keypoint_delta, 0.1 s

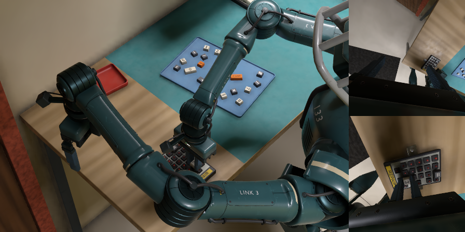R 31 1300 879, 0 100 0, -70 0 71, 18. L -202 1034 747, 0 100 0, 48 0 88, 110. Base. Camera 1340, -1 78 62, 100 2 0

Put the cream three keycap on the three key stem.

R499501500511500489490500510 L500500500 B500500500
